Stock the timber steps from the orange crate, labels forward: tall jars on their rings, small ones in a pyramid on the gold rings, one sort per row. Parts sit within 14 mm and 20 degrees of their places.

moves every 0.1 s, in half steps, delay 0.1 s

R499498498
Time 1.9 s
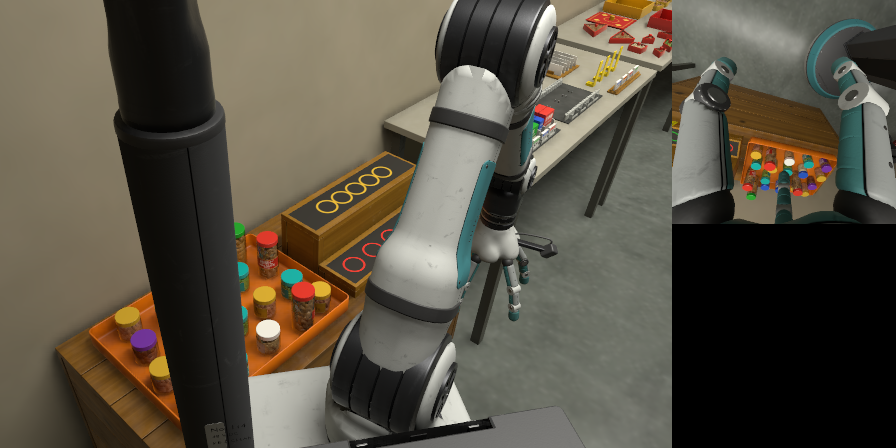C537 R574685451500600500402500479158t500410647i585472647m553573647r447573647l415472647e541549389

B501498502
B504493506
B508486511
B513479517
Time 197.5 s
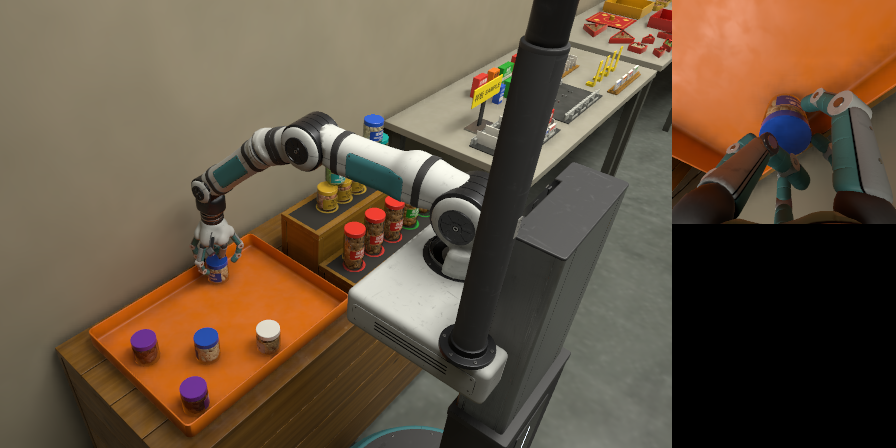C537 R425767552500600500434500575063t500528600i543486646m527537647r474536647l457486647e492643506

hold
Ri489503500l511504500
Ri490503499l507503500
Ri487504497m497497499l508503499
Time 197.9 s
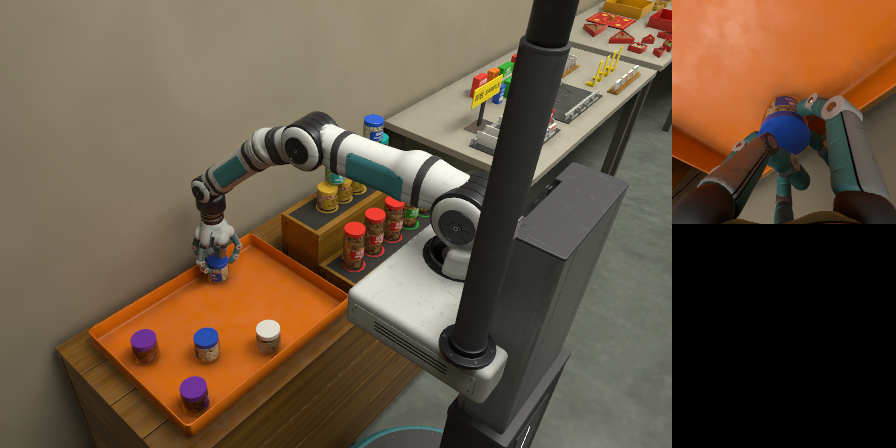C537 R425767552500600500434500575052t500528600i535488648m522530647r478530647l466489647e492643506

Ri486505497m496496499r502497500l512504498
Ri485506495m495495497r503496499l514504496
Ri484506494m494493497r505494499l516504495
Ri483506493m494492496r506492498l518503493
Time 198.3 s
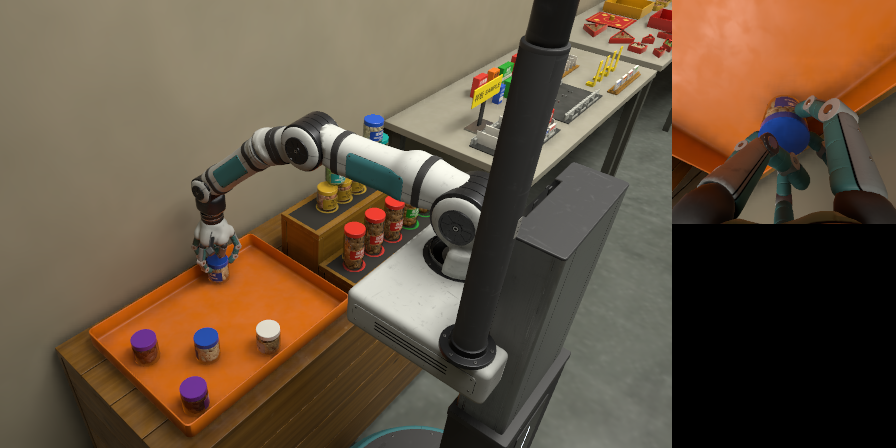C537 R425767552500600500434500575051t500528600i533489648m521530647r478530647l466490648e492643506

Rm494491496r507491497
hold
hold
R502474499500498500500
R504444500500494500500
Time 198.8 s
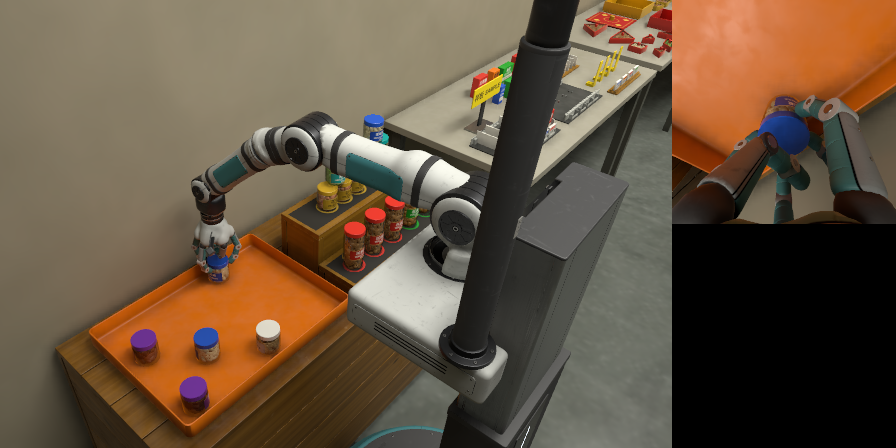C537 R425767552500600500434500575049t500528600i533489648m521529646r479528647l467488648e492643506

R511410507500484500500
R522388515500474500500
R537382525500470500500
R551388533500468500500
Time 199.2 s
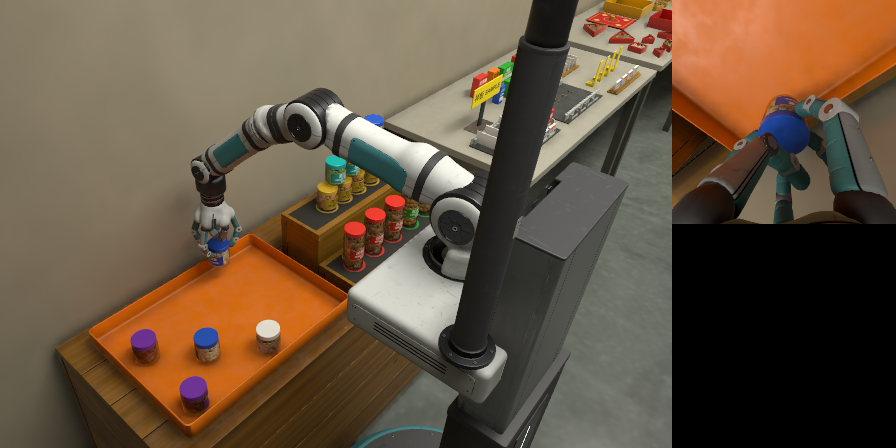C537 R426750554500600500425500567049t500528600i534489648m521528646r479528647l467488648e494627506

R562396541499464498500
R567400545499462498500
R573408548499462498500
R578414552500462500500
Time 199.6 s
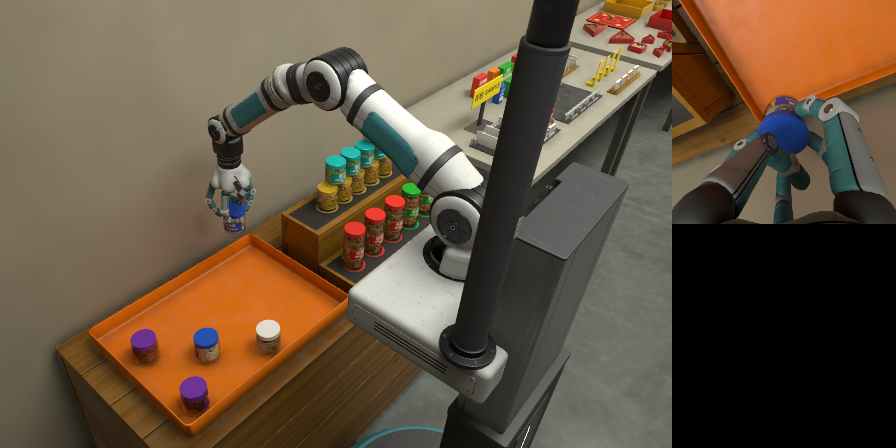C537 R439726562500600500410500544049t500528600i534489648m521528646r479527647l467488648e504607507

R583418557500462500500
R585422557499460498500
R586428559499460498500
R588432558500460500500
